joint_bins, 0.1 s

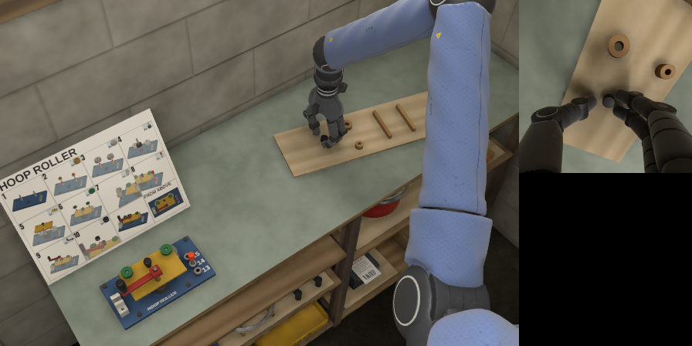R joints 19 124 -78 97 -33 25 -49, 181 -985 32, 0 0 -100, -65 76 1, 28, tips 0 -26 176, 15 24 178, -15 24 178. Torso joints 562. Base. Camera 376 228 1407, 0 -62 -79, -100 2 -2

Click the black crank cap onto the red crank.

128 128 128 128 129 128 128 47 128 128 128 128 128 128 128 128 128 128 128 128 128
